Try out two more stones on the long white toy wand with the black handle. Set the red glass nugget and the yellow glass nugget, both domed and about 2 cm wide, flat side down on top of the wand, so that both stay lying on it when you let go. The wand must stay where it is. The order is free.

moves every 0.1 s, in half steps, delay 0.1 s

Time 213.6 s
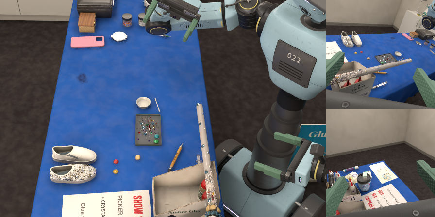C546 R510674497462520410408477533110e505725583 L578723435420524555556494583110e663762437

hold
R495506497
R485514492
R471528488502500499500
R464544484505502496500
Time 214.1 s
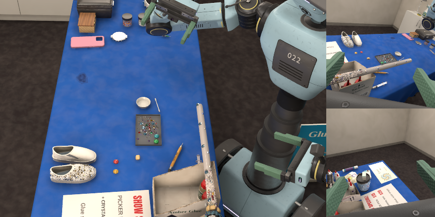C546 R507676496462520410408477533110e506726583 L578723435420524555556494583110e663762437

R457562482510504493500
R449578478515506489500
R449590478518508484500
R452598479520508483491
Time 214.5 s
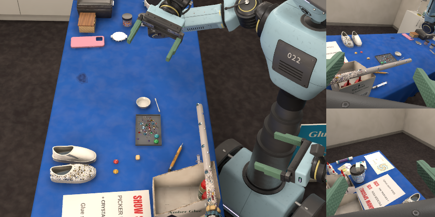C546 R497691492461531413408481534110e507732586 L578723435420524555556494583110e663762437

R453600483522508483500
R458602486522510483480
R460602487522510483500
R462604487522508483485
